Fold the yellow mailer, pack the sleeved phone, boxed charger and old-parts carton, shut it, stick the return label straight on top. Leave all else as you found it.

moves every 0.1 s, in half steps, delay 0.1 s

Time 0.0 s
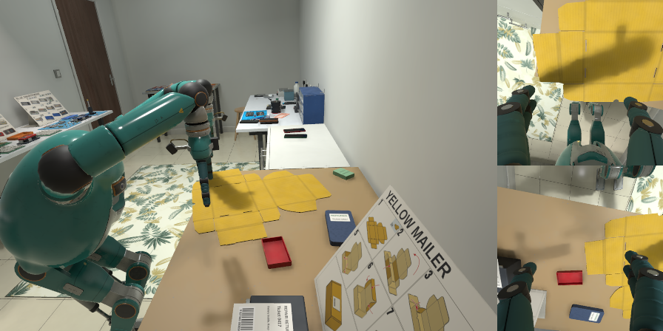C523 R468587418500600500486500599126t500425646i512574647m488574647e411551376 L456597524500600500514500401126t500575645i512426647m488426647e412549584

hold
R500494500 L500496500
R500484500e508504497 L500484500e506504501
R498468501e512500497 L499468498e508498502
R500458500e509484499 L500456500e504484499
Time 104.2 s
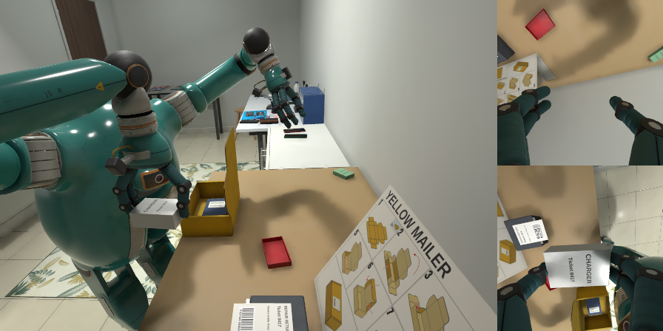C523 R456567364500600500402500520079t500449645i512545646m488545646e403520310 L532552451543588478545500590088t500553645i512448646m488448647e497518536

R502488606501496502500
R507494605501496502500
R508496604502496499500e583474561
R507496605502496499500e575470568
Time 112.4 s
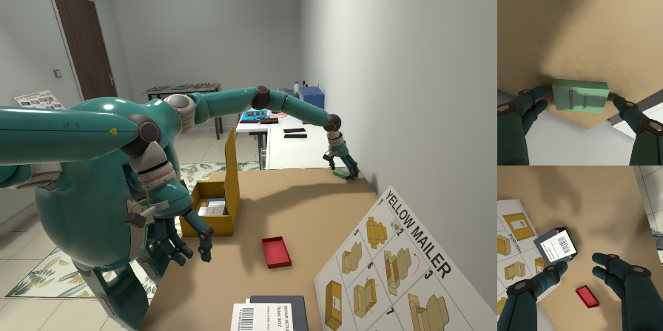C523 R471589354528595486415531543036t500473645i512526646m488526647e403515312 L593635529527595512450503586099t500559645i512443646m488443647e509551531

Li500512500m500511500
Lt500492500i500512500m500511500
Lt500497500i500512500m500511500
Lt500498500i500512500m500512500
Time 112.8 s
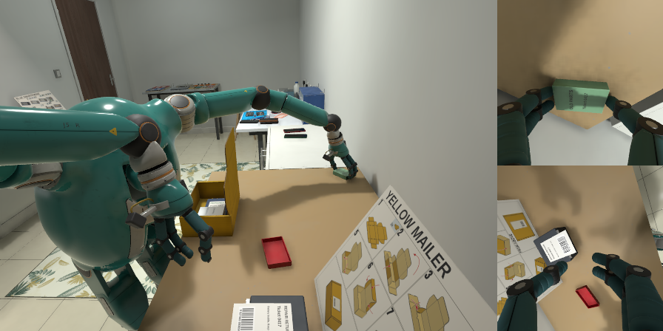C523 R471589354528595486415531543036t500473645i512526646m488526647e403515312 L593635529527595512450503586074t500546645i512456646m488454647e509551531

Lt500506500i500501500m500501500
Lt500499500i500501500m500500499
Lt500492500i500503499m500502499
Lt500484499i500513498m500512498
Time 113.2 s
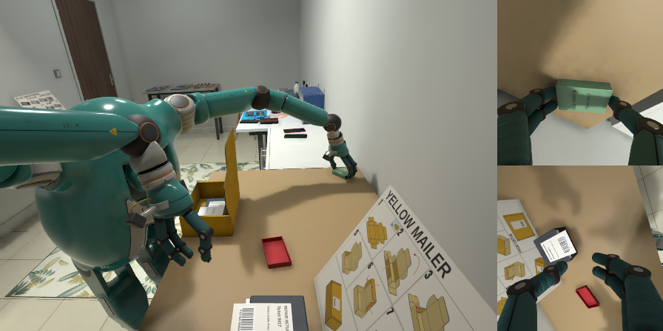C523 R471589354528595486415531543036t500473645i512526646m488526647e403515312 L593635529527595512450503586072t500548646i512459647m488458646e509551531

Lt500486499m500512499
Lt500487499i500514499m500513499
Lt500486499
hold
hold
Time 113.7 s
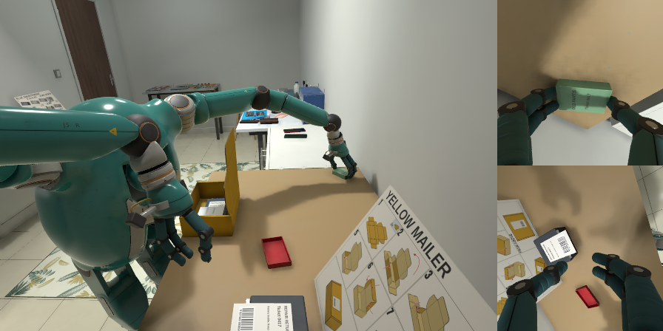C523 R471589354528595486415531543036t500473645i512526646m488526647e403515312 L593635529527595512450503586069t500547645i512461646m488461646e509551531

L496458493
L489418483
L475412466e479440523
L460426450
